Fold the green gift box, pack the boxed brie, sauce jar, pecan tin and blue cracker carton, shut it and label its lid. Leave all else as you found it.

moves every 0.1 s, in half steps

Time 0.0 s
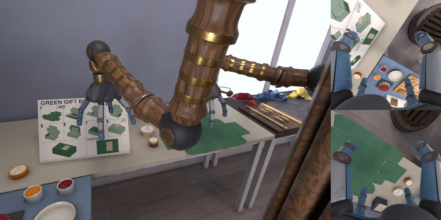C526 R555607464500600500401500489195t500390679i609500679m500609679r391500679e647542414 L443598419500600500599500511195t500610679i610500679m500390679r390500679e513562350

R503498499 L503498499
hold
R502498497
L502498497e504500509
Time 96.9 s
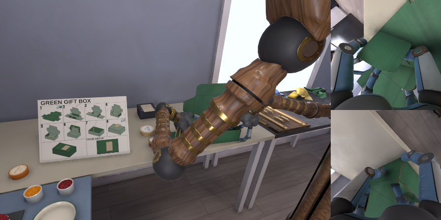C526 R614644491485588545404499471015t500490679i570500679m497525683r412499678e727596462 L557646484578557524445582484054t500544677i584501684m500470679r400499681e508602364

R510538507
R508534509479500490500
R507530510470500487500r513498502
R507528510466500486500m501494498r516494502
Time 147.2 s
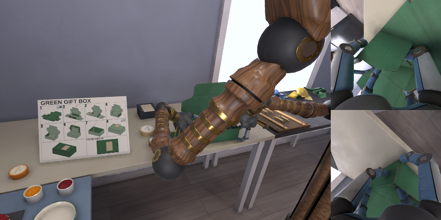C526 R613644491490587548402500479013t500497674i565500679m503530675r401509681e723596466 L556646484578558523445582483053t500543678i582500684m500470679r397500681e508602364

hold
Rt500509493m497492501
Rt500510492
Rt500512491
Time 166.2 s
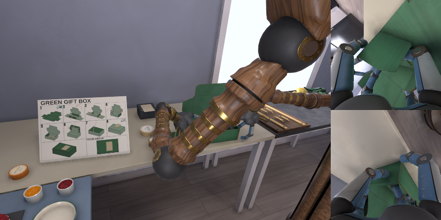C526 R614644492481591536411500454002t500500672i564500679m495522680r406500676e731585474 L556646484578558523445582483053t500543678i582500684m500470679r397500681e508602364

R497516497494498497500r512497503
R497510497497500497500r510497503
R497506497500500500500r509497503
R497504497501500501500r507497503
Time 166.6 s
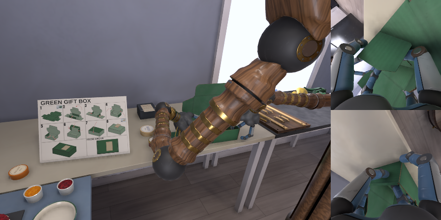C526 R614644493479590539412500453002t500500672i564500679m496522680r409498679e733584473 L556646484578558523445582483053t500543678i582500684m500470679r397500681e508602364

Rr505497502
R497504497r505497502
hold
R497504497499500499500
hold
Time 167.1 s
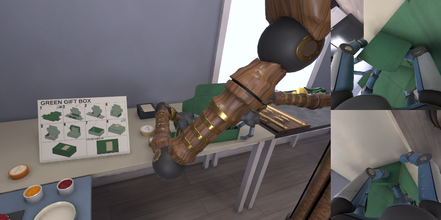C526 R614644492478589539412500453002t500500672i564500679m496522680r409497680e733584473 L556646484578558523445582483053t500543678i582500684m500470679r397500681e508602364

Rt500491506
Rt500479509r506497502
Rt500481507
Rt500484504m503488494r506499503
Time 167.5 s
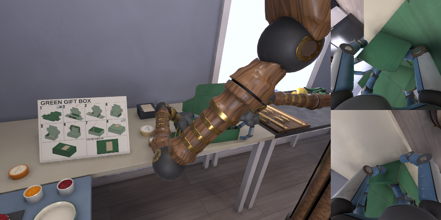C526 R613644492478589540412500453014t500484680i564500679m498518678r410493681e732584473 L556646484578558523445582483053t500543678i582500684m500470679r397499681e508602364

Rt500496501r507500503
Rt500503500m502488494r507499503
Rt500506499r508499502
hold
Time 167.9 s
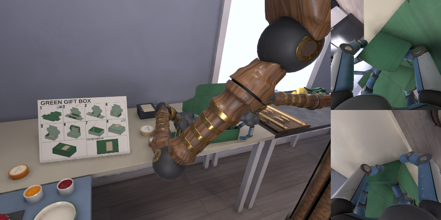C526 R613644492478589540412500453015t500482681i564500679m498517678r411493683e732584473 L556646484578557523445582483053t500543678i582500684m500470679r397499681e508602364

hold
hold
Rt500513495m502483490r508498502
Rr508497502
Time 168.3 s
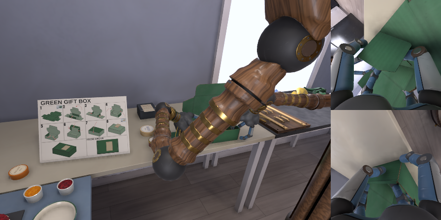C526 R613644492478589541412500453006t500490678i564500679m498516678r411492683e732584473 L557646484579557523445582483053t500543678i582500684m500470679r397499681e508602364

hold
Rt500509495r508497502
Rt500513492
Rt500516489r508496503
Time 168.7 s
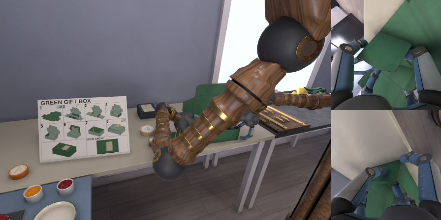C526 R613644492478589541412500452004t500493678i564500679m498516678r410492683e733584473 L557646484579557523445582483053t500543678i582500684m500470679r397499681e508602364

Rt500515490
hold
hold
R504504499500502500500
R504504499506504503500
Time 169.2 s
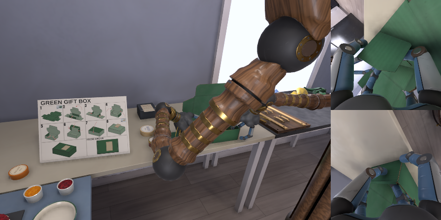C526 R613644492477587543412501452004t500493678i564500679m498516678r410492685e733584473 L557646484579557523445582483053t500543678i582500684m500470679r398499681e508602364

R504504496508504506500t500503497
R504502496510504507500t500501498r507496501
Rt500500498r504498501
Rt500502497r500500501
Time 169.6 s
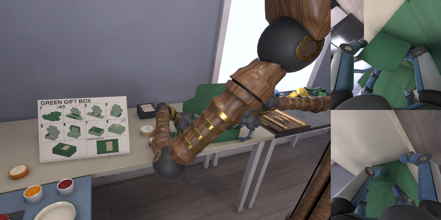C526 R613644492474583549411500454005t500491677i564500679m498515678r415488686e735585470 L557646484579557523445582483053t500543678i582500684m500470679r398499681e508602364

R503500500t500506496m503485491
Rt500511493r501501501
Rt500515490m502485491r493514497
Rt500519488
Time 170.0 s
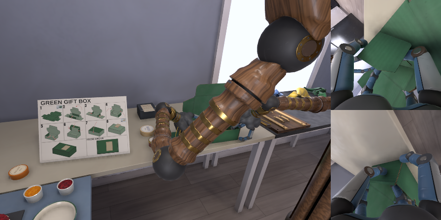C526 R613644492474583549411500454004t500492676i564500679m498516678r414490686e735585470 L557646484579557523445582483053t500543678i582500684m500470679r398499681e508602364

Rt500522485r493514497
Rt500524483r493513495
Rt500524483r493511495
Rr493506495
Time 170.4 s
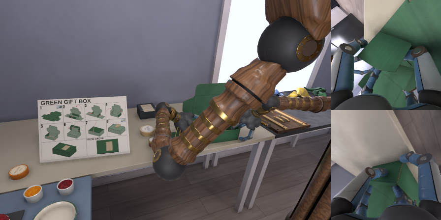C526 R614644492475584549411500454003t500496676i564500679m498518678r409508682e735585470 L557646484578558523445582483053t500543678i582500684m500470679r398499681e508602364

hold
hold
hold
hold
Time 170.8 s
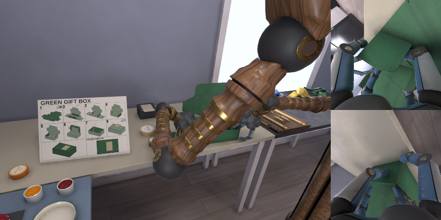C526 R614644492475584549411500454003t500497676i564500679m498519679r408509680e735585470 L557646484578558523445582483053t500543678i582500684m500470679r398499681e508602364

R497500497501504501500
R497500497501508501500
R496500496501510499500
R497500494501512499500e479526487
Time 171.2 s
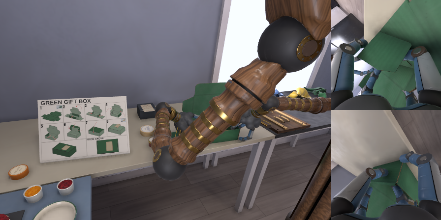C526 R614644492477583550409500459003t500496676i564500679m498519679r408510679e733587469 L557646484578558523445582483053t500543678i582500684m500470679r397499681e508602364

R497500494500514500500
R497500497500514500500
R497500497500512500500t500502497
R497502497500508500500t500501497
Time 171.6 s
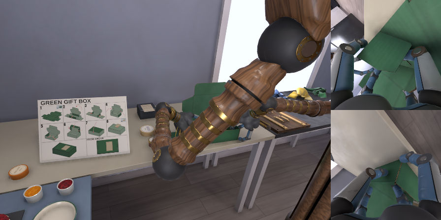C526 R614644492482583552405500467003t500496676i564500679m499518678r408511679e730592466 L557646484579558523445582483053t500543678i582500684m500470679r397499681e508602364

Rt500500498
R503500500t500504496r494500499
R504500501499502499500t500510493m502485491
Rt500514490
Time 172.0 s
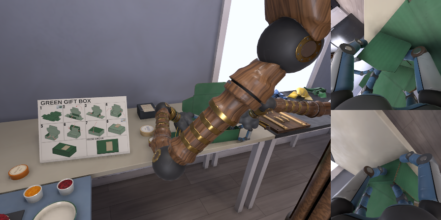C526 R613644492483583552405500469004t500492676i565500679m499516677r408510679e729593466 L557646484579557523445582483053t500543678i582500684m500470679r397499681e508602364

hold
Rt500504499
Rt500507499
Rt500511497r510487501
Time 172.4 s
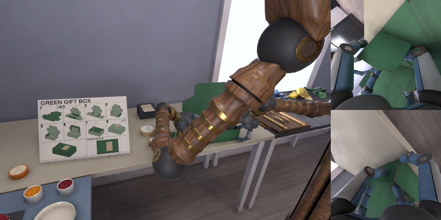C526 R614644492483584552405500469004t500493677i565500679m499517678r408510679e729593466 L557646484579557523445582483053t500543678i582500684m500470679r397499680e508602364

Rt500518490r511487501
Rt500518488r509491500
Rt500511492r504497500 Lt500503502
Rt500505495 Li492500500
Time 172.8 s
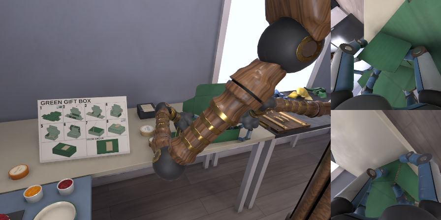C526 R614644492483584552405500469003t500496677i565500679m499518678r418498680e729593466 L557646484579558523445582483053t500542678i582500684m500470679r398499681e508602364

Rt500500498 Lt500505503
R501502499 Lt500508504i491501500
Lt500511504
Rt500508494r503497500 Lt500515504
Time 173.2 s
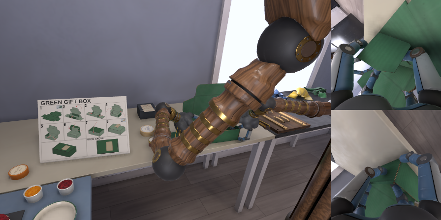C526 R614644492483584552405500469004t500492677i565500679m499516677r418497680e729593466 L556646484578558523445582484051t500541679i581499684m500470679r398498681e508602364

Rt500510493r505494500
Rt500512491r505494499
Rt500514490
Rt500517488
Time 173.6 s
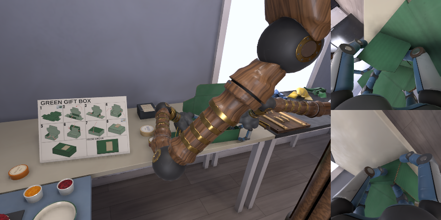C526 R614644492483584552405500469003t500494676i565500679m499516677r423491679e729593466 L557646484578558523445582484052t500542679i581499684m500470679r398498681e508602364

Rt500519487
Rt500505497r499503500
Rt500510492r497510500
Rt500511492r496512500
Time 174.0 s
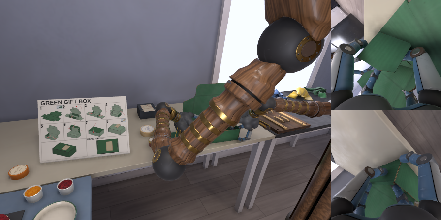C526 R614644492483584552405500469004t500494676i565500679m499517677r422497679e729593466 L557646484578558523445582484052t500542679i581499684m500470679r398498681e508602364

Rt500514490r494513499
Rt500516488r493513498
Rt500518487r494509498
Rt500520485r497501498
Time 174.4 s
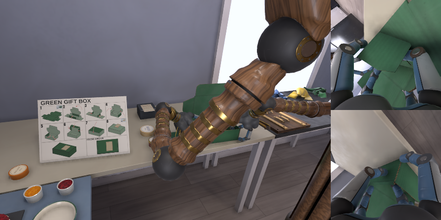C526 R614644492483584552405500469003t500495675i565500679m499517678r416510678e729593466 L557646484578558523445582484052t500542679i581499684m500470679r398498681e508602364

hold
Rt500504498r505490502
Rt500508493r508487503
Rt500507495r509487503
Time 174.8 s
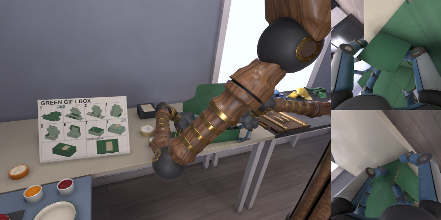C526 R614644492483584552405500469004t500493676i565500679m499517677r421498679e729593466 L557646484578558523445582484052t500542679i581499684m500470679r398498681e508602364

Rt500506496r504495501
Rt500507495r499503499
Rt500506495r497506499
R501500499504500501500r494509498
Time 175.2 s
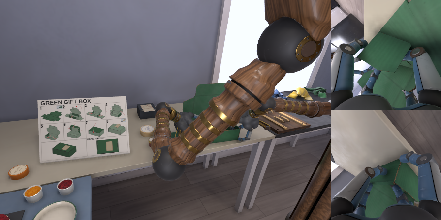C526 R614644492483583552405500469004t500493676i565500679m499516677r422498679e729593466 L557646484578558523445582484052t500542679i581499684m500470679r398498681e508602364

R501500499510500501500
R504500499511498503500
R504500499508494503500t500510493r501498500
R503500500504490501500t500512492r503494501
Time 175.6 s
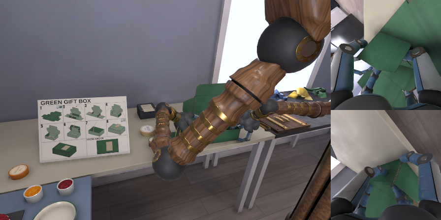C526 R614644491480580557406500466004t500493676i566500679m499516677r419501678e731591466 L557646484578558523445582484052t500542679i581499684m500470679r398498681e508602364

R503500500503488500500t500514490i498499500r504492502
R503500500501490501500t500517489i497499500r502497501
Rt500519487i496498501r500502500
Rt500521486i495499501
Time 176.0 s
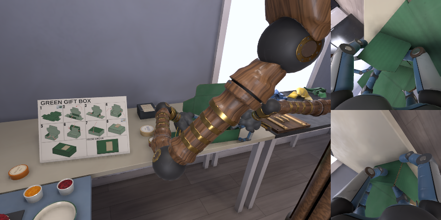C526 R614644492476579556408499461003t500495675i564499679m498517677r422497679e733588468 L557646484578558523445582484052t500542679i581499684m500470679r398498681e508602364

Rt500521486i497500501r497506499
R499500499501500499500
R499500499499498499500
R497500500499496499500
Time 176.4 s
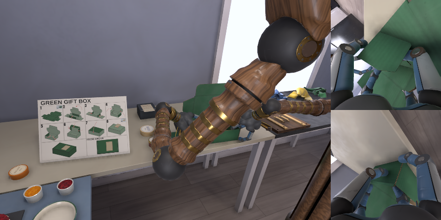C526 R614644492476580555408500461003t500496676i561499680m498519678r420502679e734588468 L557646484578558523445582484052t500542679i581500684m500470679r398498681e508602364

R497500500497496497500
R496500499494494497500
R496502499492496497500
R496504499490498496500
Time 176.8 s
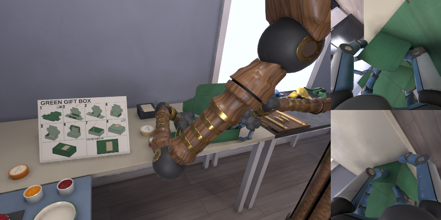C526 R614644492477583551409500458003t500497675i561499680m498519678r419502678e734587470 L557646484578558523445582484052t500542679i581500684m500470679r398498681e508602364

R496506499490498496500
R496508499493498496500
R497508497494500497500t500503496i503501499r501497500
Rt500501497r502495501
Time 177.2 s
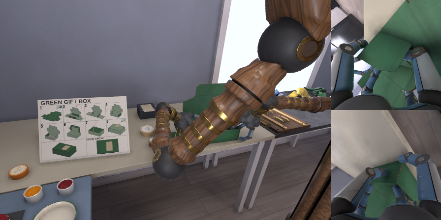C526 R614644492478585547409499458003t500495675i562500679m497518678r419501678e733586470 L557646484578558523445582484052t500542679i581500684m500470679r398498681e508602364

R497508497t500501497r503494501
Rt500506495r504495502 Lt500505500
Rt500513491i501500500r505498502 Lt500507500
R501508499t500519487r507500501 Lt500509500
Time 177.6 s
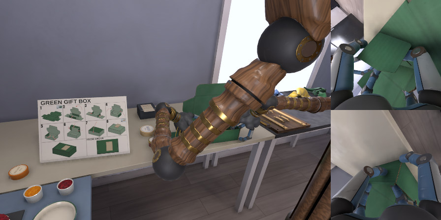C526 R614644492477585548409500458003t500493675i564500679m497516677r419498680e733587470 L557646484578558523445582484052t500542677i581499684m500470679r398498681e508602364

R501510499494500497500 Lt500511501
R501514499490502496500 Lt500513502
R500518497489504494500t500508494r502502499 Lt500514504
R500522497486504494500t500509494r504503499
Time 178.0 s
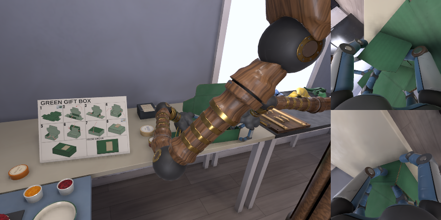C526 R614645492479586547409500459003t500494675i564500679m497516677r417500678e732587470 L557646484578558523445582484053t500543677i581500683m500470679r398499681e508602364

R500524497483502491500t500510493r506503499
R500526497483502491500t500512492r510503501
R500530497484502493500t500514491r510503503
R501530499484500493500t500515490r507502504
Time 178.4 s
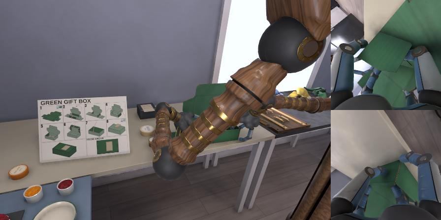C526 R614645491480587545408499461003t500494675i564500679m495516677r415501676e731588470 L557646484579558523445582484053t500543677i581500683m500470679r398499681e508602364

R501530499483500491500
hold
hold
R500530497483500491500
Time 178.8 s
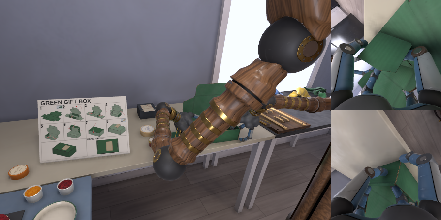C526 R614645491480588544408499461003t500495675i564500679m495517677r411502677e731588470 L557646484578558523445582484053t500543677i581500683m500470679r398499681e508602364

R500530497482500490500
R499532499479502490500
R499534496475502489500
R500536497473502487500
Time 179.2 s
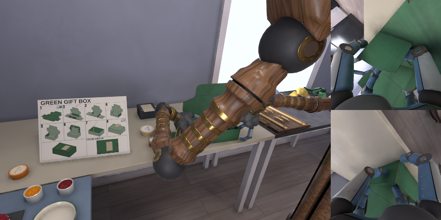C526 R614645491482589541408499462003t500494675i564500679m495517677r407502676e730588471 L557646484579557523445582484053t500543677i581500683m500470679r398499681e508602365

R500538497473502487500
R500538497470502487500t500505497
R500540497469502486500t500512491
R500542497469502486500t500513491
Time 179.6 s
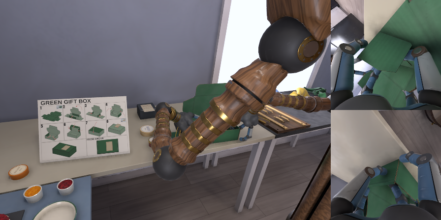C526 R614645491484591538407499464003t500493676i564500679m494515677r402502675e728589471 L557646484579557523445582484053t500543677i581500683m500470679r398499681e508602365

R501542499469500486500t500514491
Rt500516490
Rt500518488
Rt500520486
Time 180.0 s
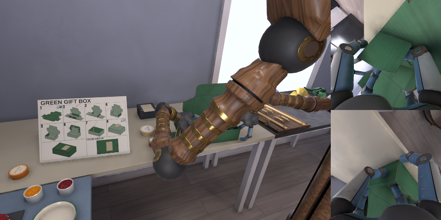C526 R614645491485592537407499464003t500495676i564500679m494517677r400503675e728589471 L557646484578558523445582484053t500543677i581500683m500470679r398499681e508602365

hold
R499542499
hold
hold
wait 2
